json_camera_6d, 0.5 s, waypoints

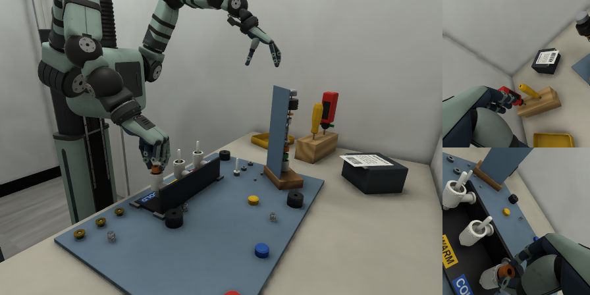R -148 40 589, -2 94 35, 96 12 -26, 7, tips 13 26 104, 13 54 105, 5 37 55, -8 36 48. L 138 -285 885, -3 94 34, -96 -12 25, 81, tips 13 10 103, 18 -89 104, 3 -89 105, -11 -90 102. Base. Camera 352, 2 -94 -34
{"right": {"position": [-0.148, 0.040, 0.589], "rotation": [0.284, -0.332, 0.899, 0.959, 0.118, -0.259], "gripper": 0.007, "thumb": [0.013, 0.026, 0.104], "index": [0.013, 0.054, 0.105], "middle": [0.005, 0.037, 0.055], "ring": [-0.008, 0.036, 0.048]}, "left": {"position": [0.138, -0.285, 0.885], "rotation": [-0.273, 0.325, -0.905, -0.962, -0.117, 0.248], "gripper": 0.081, "thumb": [0.013, 0.010, 0.103], "index": [0.018, -0.089, 0.104], "middle": [0.003, -0.089, 0.105], "ring": [-0.011, -0.090, 0.102]}, "base": [0.000, 0.000, 0.000]}

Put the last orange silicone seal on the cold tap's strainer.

{"right": {"position": [-0.148, 0.046, 0.592], "rotation": [0.285, -0.332, 0.899, 0.958, 0.118, -0.260], "gripper": 0.000, "thumb": [0.013, 0.032, 0.103], "index": [0.014, 0.048, 0.103], "middle": [0.005, 0.037, 0.055], "ring": [-0.008, 0.035, 0.048]}, "left": {"position": [0.138, -0.285, 0.885], "rotation": [-0.273, 0.324, -0.906, -0.962, -0.117, 0.248], "gripper": 0.081, "thumb": [0.013, 0.010, 0.103], "index": [0.018, -0.089, 0.104], "middle": [0.003, -0.089, 0.105], "ring": [-0.011, -0.090, 0.102]}, "base": [0.000, 0.000, 0.000]}
